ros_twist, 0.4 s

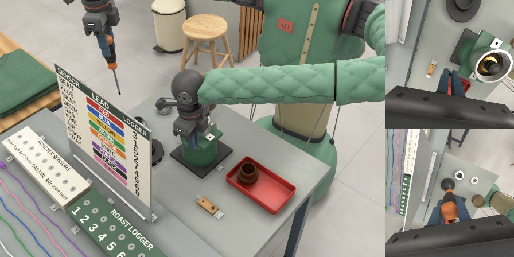R 769 -305 403, 0 1 -100, -91 -41 -1, 29. L 767 -45 167, 0 0 -100, -100 -4 0, 8. Camera 1343 394 989, -55 -42 -72, -56 83 -5

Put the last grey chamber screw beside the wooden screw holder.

right_twist: {linear: {x: -0.001, y: 0.001, z: 0.001}, angular: {x: 0.00, y: 0.00, z: 0.00}}
right_gripper: {position: 0.023}
left_twist: {linear: {x: 0.127, y: 0.128, z: -0.139}, angular: {x: -0.02, y: 0.00, z: 0.32}}
left_gripper: {position: 0.006}
